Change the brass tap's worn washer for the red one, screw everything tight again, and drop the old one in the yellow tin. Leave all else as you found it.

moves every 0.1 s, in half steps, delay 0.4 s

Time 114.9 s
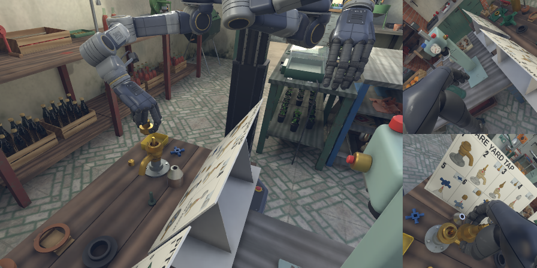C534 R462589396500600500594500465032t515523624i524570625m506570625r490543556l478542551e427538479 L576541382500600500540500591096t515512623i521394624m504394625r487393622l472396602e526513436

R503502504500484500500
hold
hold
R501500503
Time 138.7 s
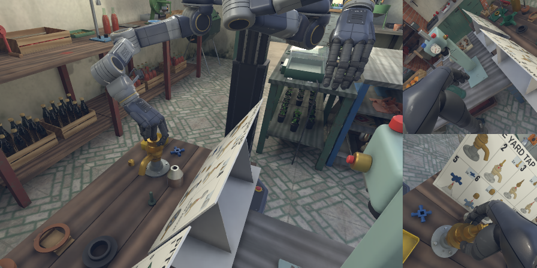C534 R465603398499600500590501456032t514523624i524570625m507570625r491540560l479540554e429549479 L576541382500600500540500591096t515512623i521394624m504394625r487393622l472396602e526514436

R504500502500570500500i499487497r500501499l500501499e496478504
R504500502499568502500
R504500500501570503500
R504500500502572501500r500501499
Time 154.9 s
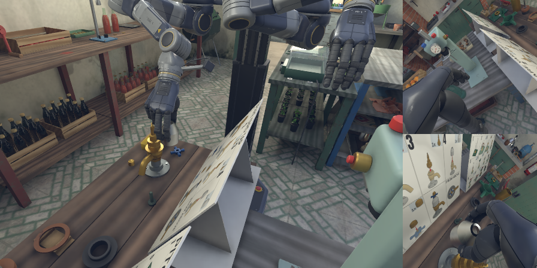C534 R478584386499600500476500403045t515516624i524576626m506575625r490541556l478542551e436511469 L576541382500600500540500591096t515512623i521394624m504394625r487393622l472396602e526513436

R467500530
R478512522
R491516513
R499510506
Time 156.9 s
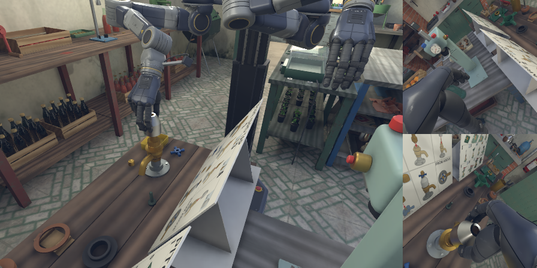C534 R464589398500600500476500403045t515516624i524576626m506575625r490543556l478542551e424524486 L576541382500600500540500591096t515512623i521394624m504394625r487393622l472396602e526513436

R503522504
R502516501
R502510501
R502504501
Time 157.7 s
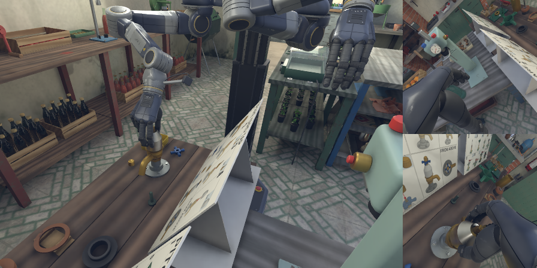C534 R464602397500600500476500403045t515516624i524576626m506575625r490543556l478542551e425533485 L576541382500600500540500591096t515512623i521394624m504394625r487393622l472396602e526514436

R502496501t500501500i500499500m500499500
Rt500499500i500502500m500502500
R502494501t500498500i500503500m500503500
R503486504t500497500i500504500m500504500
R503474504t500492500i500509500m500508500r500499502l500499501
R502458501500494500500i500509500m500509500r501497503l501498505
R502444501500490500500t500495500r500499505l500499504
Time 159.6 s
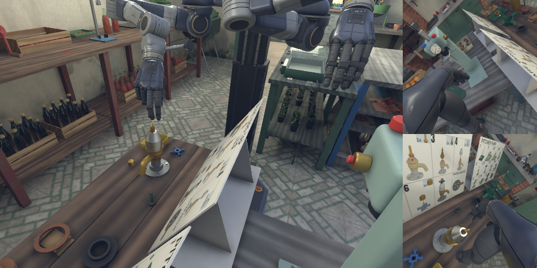C534 R470580405499600500500500400067t515506624i524588626m506588625r490540566l478539560e423520494 L576541382500600500540500591096t515512623i521394624m504394625r487393622l472396602e526514436

R521596529500486500500
R514594521500486500500e500560504
R509586513500486500500e503548499
R505572507500486500500e504538497
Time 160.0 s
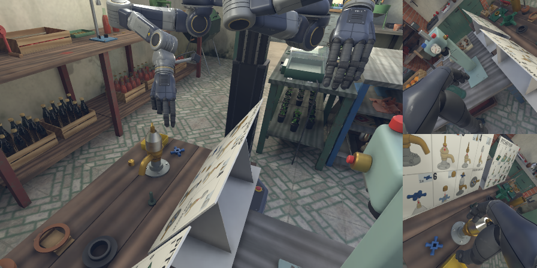C534 R477595416500600500510500401067t515506624i524588626m506588625r490540566l478539560e421527499 L576541382500600500540500591096t515512623i521394624m504394625r487393622l472396602e526514436

R503556504500486500500e504526496
R504540502500488500500e503512495
R504520502500492500500
R502504501
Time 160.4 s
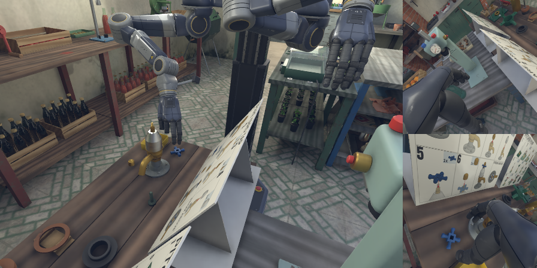C534 R479615420500600500521500402067t515506624i524588626m506588625r490540566l478539560e421540500 L576541382500600500540500591096t515512623i521394624m504394625r487393622l472396602e526515436

hold
hold
R502512501500502500500
R502526501
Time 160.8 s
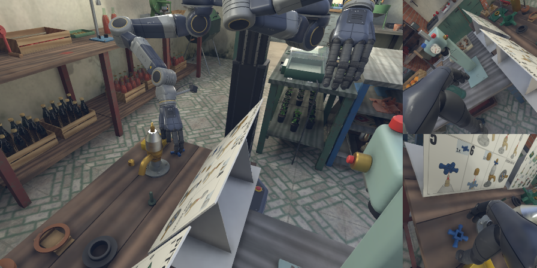C534 R480622420500600500528500404067t515506624i524588626m506588625r490540566l478539560e422544499 L576541382500600500540500591096t515512623i521394624m504394625r487393622l472396602e526514436

R502528501
R502522501
R502518501
R502514501
hold
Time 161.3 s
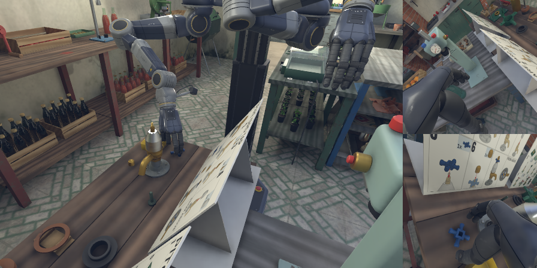C534 R480625420500600501528501404067t515506624i524588626m506588625r490540566l478539560e422547499 L576541382500600500540500591096t515512623i521394624m504394625r487393622l472396602e526514436

hold
hold
R502500501t500509500i500493500m500492500
Rt500512500i500489500m500488500
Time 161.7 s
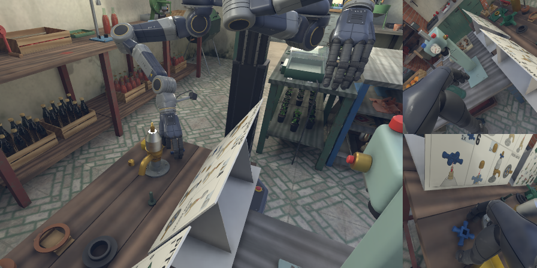C534 R480630420500600500528500404067t515506624i524588626m506588625r490540566l478539560e423550499 L576541382500600500540500591096t515512623i521394624m504394625r487393622l472396602e526514436

Rt500512500i500489500m500488500
Rt500502500i499499500m500499500
Rt501505499i499499499m500500499r500500498l501501499
Rt501509499i499497499m500499499r500500497l501500497
R502490501i500495499
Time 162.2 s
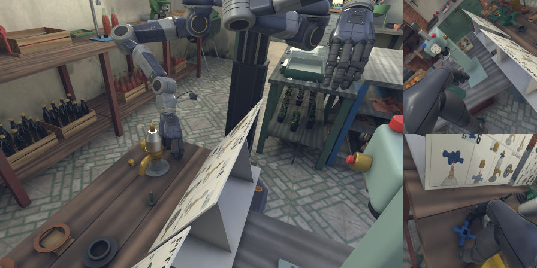C534 R480630420500600500528500404054t515512624i524582626m506581625r490540566l478539560e423551499 L576541382500600500540500591096t515512623i521394624m504394625r487393622l472396602e526514436

R502478501t500510499i500491500m500495500r500500497l501500497
R502460501499496502500r500500497l501500497
R504442502499490502500t501510499i499490500m500497500e491430487
R501424498500482500500i499489499m500498500r500500497l500500498
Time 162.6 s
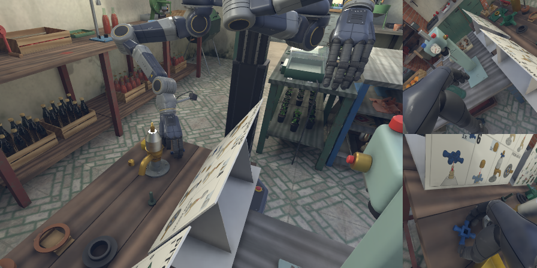C534 R480630420500600500528500404048t515516624i524581625m506577625r490540565l479539558e423551499 L576541382500600500540500591096t515512623i521394624m504394625r487393622l472396602e526514436

R496406494501476498500t502511499m500498500l500500498
R493396487500476500500r500501497e508390497
R489394481500476500500l500501498e503450520
R484398474500474500500e499490520
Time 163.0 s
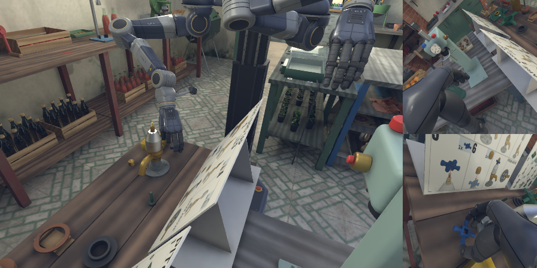C534 R479620420499600500533500406044t514517624i524581626m506572625r490540561l479539555e421535497 L576541382500600500540500591096t515512623i521394624m504394625r487393622l472396602e526514436

R476402463500474500500e498506504
R470414453501474498500t503511498r500501499l500501499e499516484
R465428444501474498500e503522463
R464450443501474498500e507524456
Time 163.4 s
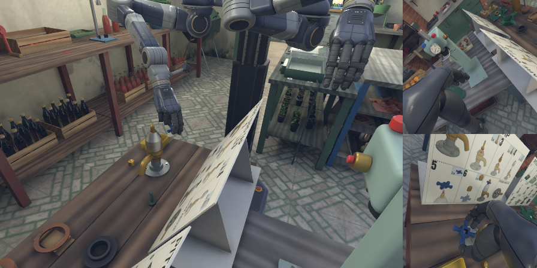C534 R477601417499600500548501412043t514517624i525580626m506570625r490540558l479539553e422521498 L576541382500600500540500591096t515512623i521394624m504394625r487393622l472396602e526514436

R468476448500474500500i498489499r499501499l500501499e510526449
R475496460500474500500e511530452
R483512476500474500500e509528460
R493516487499480502500
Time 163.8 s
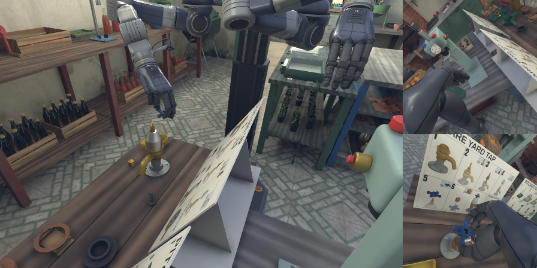C534 R471581407500600500564500423043t515517624i525580626m506570625r490541557l478541551e422523496 L576541382500600500540500591096t515512623i521394624m504394625r487393622l472396602e526514436

hold
hold
hold
hold
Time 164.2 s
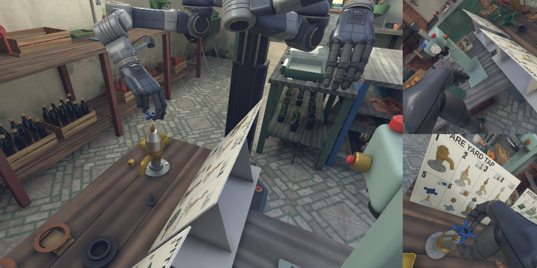C534 R464580397501600501579500439043t515517624i524581626m506570625r490542556l478542551e425529485 L576540382500600500540500591096t515512623i521394624m504394625r487393622l472396602e526513436

R497502501
R495508502
R498510504
R501512503
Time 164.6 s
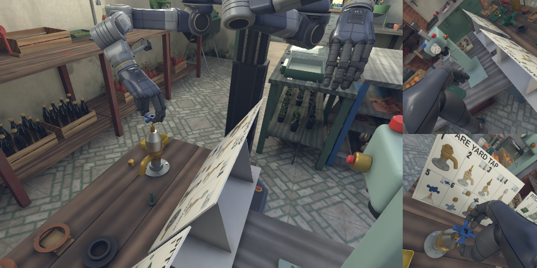C534 R464581397500600500580500441043t515517624i524581626m506570625r490542556l478542551e425529485 L576541382500600500540500591096t515512623i521394624m504394625r487393622l472396602e526513436

R502512501
R502512501
R504512502
R504512502
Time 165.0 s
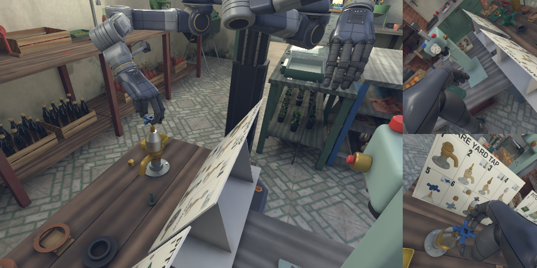C534 R463583397500600500580500440043t515517624i524581626m506570625r490542556l478542551e424531485 L576541382500600500540500591096t515512623i521394624m504394625r487393622l472396602e526513436

R501510503
R501510503
R502512501
R502512501
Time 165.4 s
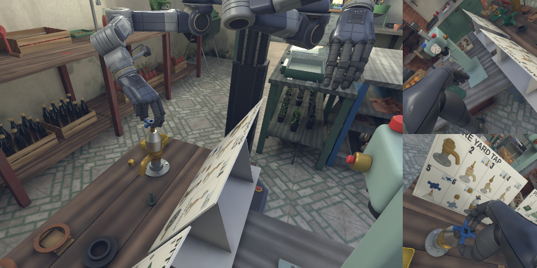C534 R463586397500600500580500440043t515517624i524581626m506570625r490542556l478542551e424533485 L576541382500600500540500591096t515512623i521394624m504394625r487393622l472396602e526513436

hold
hold
Rt500510499i499489499r500501500
hold
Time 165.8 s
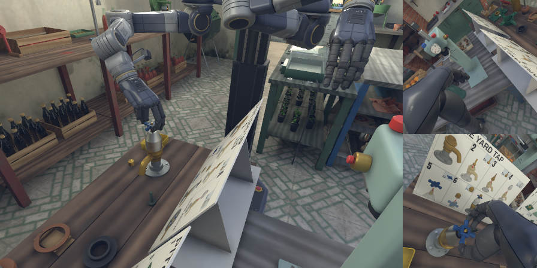C534 R463588397500600500580500440043t515518624i524581626m506570625r490542556l478542551e424534485 L576541382500600500540500591096t515512623i521394624m504394625r487393622l472396602e526513436

Rt500508499i499492499
Rt501503500i500497500
Rt501499500i500501500m500501500r500499500
R501496503t501498500i500502500m500503500
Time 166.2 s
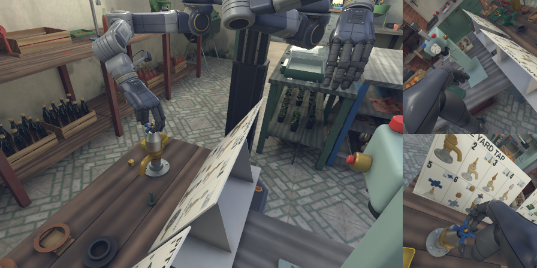C534 R463589397500600500580500440043t515517624i524581626m506570625r490542556l478542551e425535485 L576541382500600500540500591096t515512623i521394624m504394625r487393622l472396602e526513436

R501492503t500497500i500503500m500504500
R504484502t500496500i500504500m500505500e501492498
R504476502t500492500i499508500m500512501r500499504l501498502e500484496
R504468502500506500500t500493500i499504500m500511501r500499503l501498505e499478502
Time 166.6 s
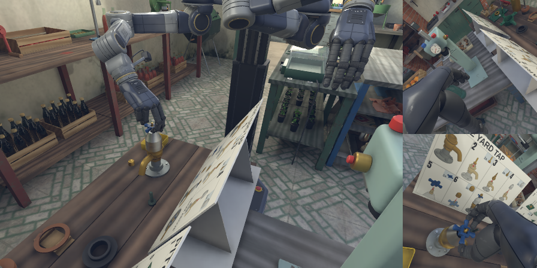C534 R463589397500600500580500440046t516516624i525583626m506571625r490542556l478542550e424535485 L576541382500600500540500591096t515512623i521394624m504394625r487393622l472396602e526513436

R501464503500512500500i499499499r500499507l500499504e497476510
R488466505500518500500m500503500l499501504
R473476509500522500500l500499504
R453490512500524500500m500501500r500500502l501499504
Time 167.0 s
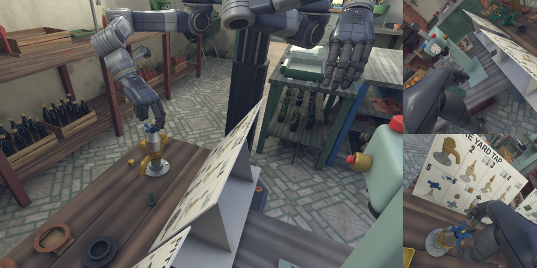C534 R463586397499600500580501440059t516511624i524589626m506580625r490541558l478541552e424533485 L576541382500600500540500591096t515512623i521394624m504394625r487393622l472396602e526513436

R440508517500524500500r500500502e490504538
R435532518500522500500r500500502e491514536
R437552517500522500500e493524532
R448572514500524500500e496532525
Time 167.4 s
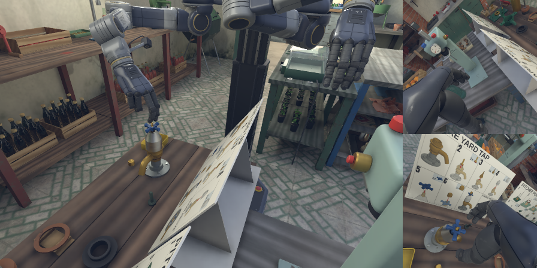C534 R457579399500600500569500427064t515507624i523586625m506585625r490540564l478539558e423528491 L576541382500600500540500591096t515512623i521394624m504394625r487393622l472396602e526513436

R461588510499524502500e498540517
R479598505499524502500e501544507
R496600504500522500500e503542504
R505592503500522500500e504534497
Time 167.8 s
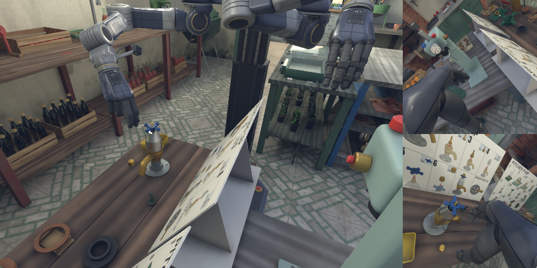C534 R444588402500600500556500417064t515507624i523586625m506586625r490540566l479539559e421530497 L576541382500600500540500591096t515512623i521394624m504394625r487393622l472396602e526513436

R512578499499524502500e504520493
R514558498499524502500e504510484
R512540499499520502500e502498487
R509520500499512502500
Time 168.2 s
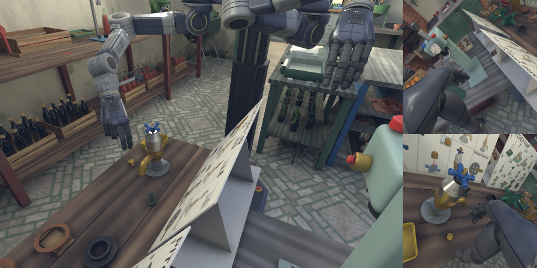C534 R440612403501600500539500408064t515507624i523586625m506586625r490540566l479539559e421541500 L576541382500600500540500591096t515512623i521394624m504394625r487393622l472396602e526513436

hold
hold
R501498503500500500500
R502500501t500504500i500495500m500496500
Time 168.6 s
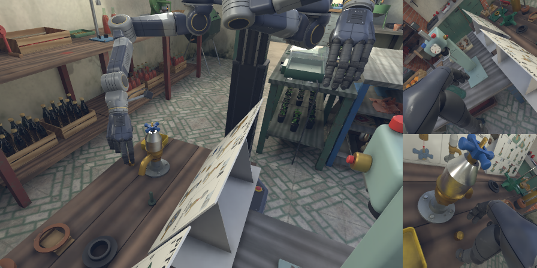C534 R442622402500600500526500403064t515507624i523586625m506586625r490540566l479539559e422542498 L576541382500600500540500591096t515512623i521394624m504394625r487393622l472396602e526513436

R502512501t500512500i500487500m500488500
R500524500i500487500m500488500
R502528501t500511500i500488500m500488500
R502524501t500509500i500496500m500494500
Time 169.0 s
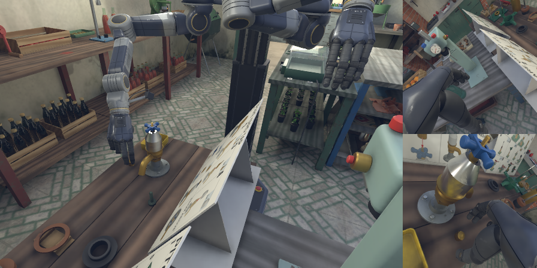C534 R442622402500600500525500403064t515507624i523586625m506586625r490540566l479539559e422541498 L576541382500600500540500591096t515512623i521394624m504394625r487393622l472396602e526513436

R502518501t499502500i500496500m500496500
R502512501t499503500
R504506502t500502499m500497499
Rt501507499i500497500m500496499r500500498l500500498
